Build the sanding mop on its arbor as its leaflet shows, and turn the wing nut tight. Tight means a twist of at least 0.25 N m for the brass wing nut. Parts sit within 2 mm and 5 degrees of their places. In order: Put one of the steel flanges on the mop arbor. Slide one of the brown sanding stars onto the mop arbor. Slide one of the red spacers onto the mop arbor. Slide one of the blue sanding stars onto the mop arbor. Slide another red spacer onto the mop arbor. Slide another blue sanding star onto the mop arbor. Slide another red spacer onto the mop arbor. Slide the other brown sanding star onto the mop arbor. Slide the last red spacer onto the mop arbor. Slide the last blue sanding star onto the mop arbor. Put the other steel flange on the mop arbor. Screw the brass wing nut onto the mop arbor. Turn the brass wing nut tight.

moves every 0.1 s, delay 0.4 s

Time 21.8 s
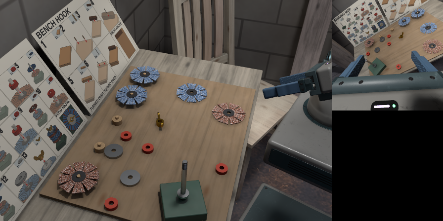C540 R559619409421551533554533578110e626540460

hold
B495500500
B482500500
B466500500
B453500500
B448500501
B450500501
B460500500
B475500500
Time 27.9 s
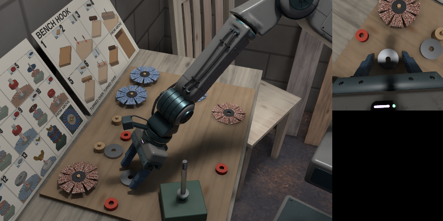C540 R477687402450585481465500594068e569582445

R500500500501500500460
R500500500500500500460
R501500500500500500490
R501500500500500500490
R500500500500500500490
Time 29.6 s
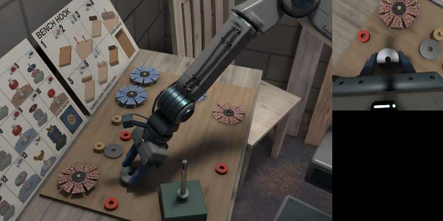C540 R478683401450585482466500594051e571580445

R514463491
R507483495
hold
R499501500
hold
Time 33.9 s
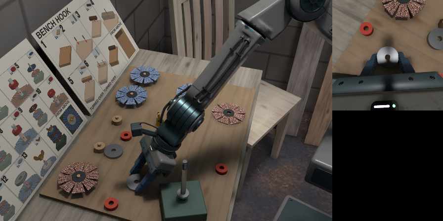C540 R483688399449585484470500596049e571579437

hold
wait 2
R499499499
R497499499
R497500499
hold
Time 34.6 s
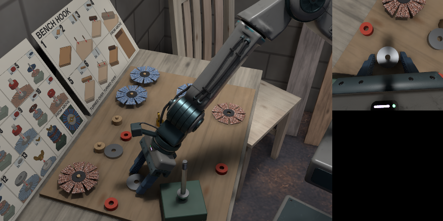C540 R483689399449585484470500596059e571579437

R499500500
R499500500500500500460
R500500500500500500460
R500500500500500500460
R501500500500500500490
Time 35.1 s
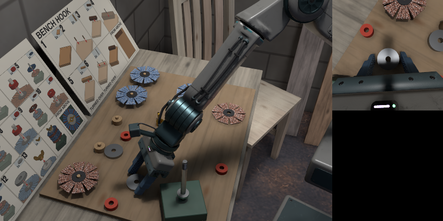C540 R482688398449585484470500596059e571580437

R500500500500500500490
R500500501500500500490
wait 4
R500494500
R500486500
R500474500
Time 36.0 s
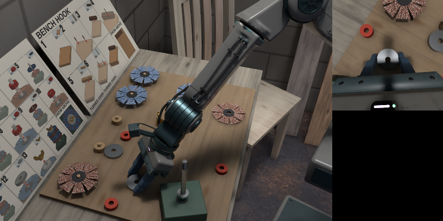C540 R481689398449585484470500596049e570580437

R501464500500501500500
R501456500
R500450500500501500500
R500448501e517482510
R501448499500501500500e518482506
R505448497500501500500e519482504
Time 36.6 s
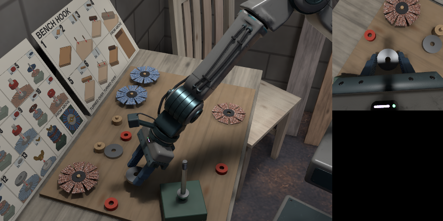C540 R481679398449585485471500596049e574576441

R511451494500501500500
R521460488500502500500
R531472480
R539489475500501500500
R542503475
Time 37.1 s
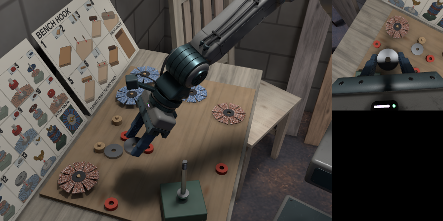C540 R482652398449585486473500596049e583566446

R538510478499501500500
R532510481
R523509486
R515507492
R507504496
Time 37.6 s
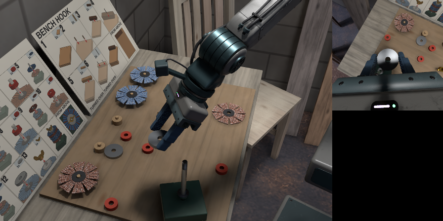C540 R499641388449585487475500597049e597555440

R502501499
hold
hold
R500504502
R501509503
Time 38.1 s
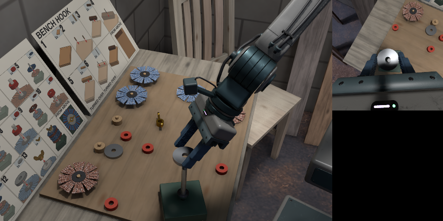C540 R510645381448585486475500597049e602552436

R501510503
R501509501
R500509500
R500511500
R500512501
R501512500
